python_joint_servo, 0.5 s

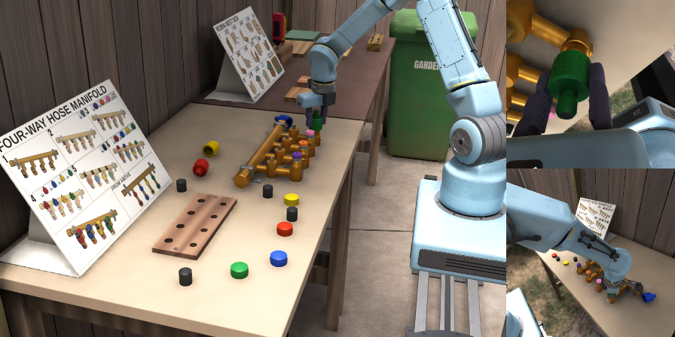R joints 50 33 30 110 -36 50 -155, 478 -218 74, 1 0 -100, -71 -70 -1, 37. Torso joints 493. Camera 204 1311 662, 27 -86 -44, -95 -30 0
arm.servo_j([0.867, 0.568, 0.520, 1.928, -0.625, 0.864, -2.697])
arm.gripper.move(0.037)
torso.move(0.493)

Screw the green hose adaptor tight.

arm.servo_j([0.857, 0.564, 0.506, 1.931, -0.613, 0.859, -2.648])
arm.gripper.move(0.027)
